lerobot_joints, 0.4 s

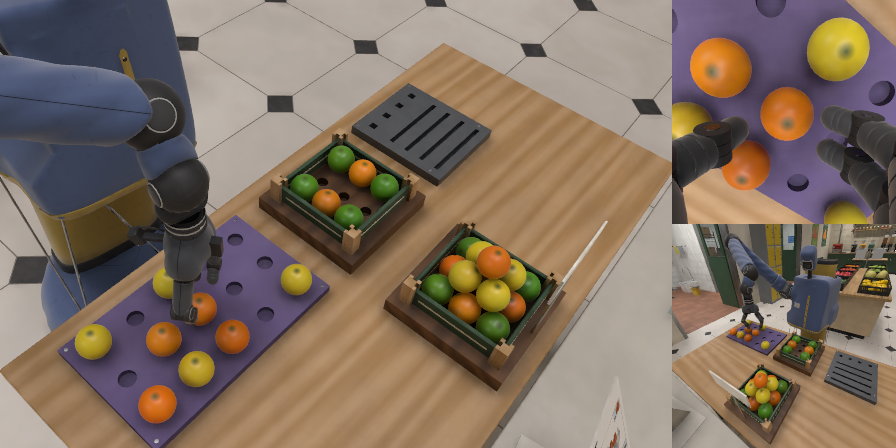R joints 143 29 -125 122 -61 35 48, 610 -114 78, 0 0 -100, -65 76 0, 57, tips 0 -41 176, 15 39 178, -15 39 178. Torso joints 390. Base. Camera 1122 -370 945, -43 47 -77, 67 74 8
{"j1.pos": 142.8, "j2.pos": 28.6, "j3.pos": -125.0, "j4.pos": 122.4, "j5.pos": -60.7, "j6.pos": 34.9, "j7.pos": 47.9, "grip.pos": 37, "thumb_x.pos": 0.0, "thumb_y.pos": -40.5, "thumb_z.pos": 176.5, "index_x.pos": 15.2, "index_y.pos": 39.0, "index_z.pos": 177.9, "middle_x.pos": -15.2, "middle_y.pos": 39.0, "middle_z.pos": 178.0, "t1.pos": 390.0, "forward.pos": 0.0, "left.pos": 0.0, "turn_left.pos": 0.0}

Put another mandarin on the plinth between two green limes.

{"j1.pos": 140.1, "j2.pos": 28.6, "j3.pos": -125.2, "j4.pos": 124.0, "j5.pos": -59.8, "j6.pos": 30.8, "j7.pos": 48.9, "grip.pos": 38, "thumb_x.pos": 0.0, "thumb_y.pos": -40.2, "thumb_z.pos": 176.5, "index_x.pos": 15.2, "index_y.pos": 39.1, "index_z.pos": 177.9, "middle_x.pos": -15.2, "middle_y.pos": 38.7, "middle_z.pos": 178.0, "t1.pos": 390.0, "forward.pos": 0.0, "left.pos": 0.0, "turn_left.pos": 0.0}
